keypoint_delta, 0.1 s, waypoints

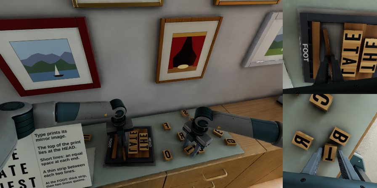R 264 682 378, 0 100 0, 52 0 -86, 48. L -103 678 406, 2 100 -7, 98 -1 22, 9. Base. Camera 718, 0 62 78, 100 0 0

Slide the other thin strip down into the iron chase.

R501499500498500500499500500 L501498500490500499507499503 B500500500
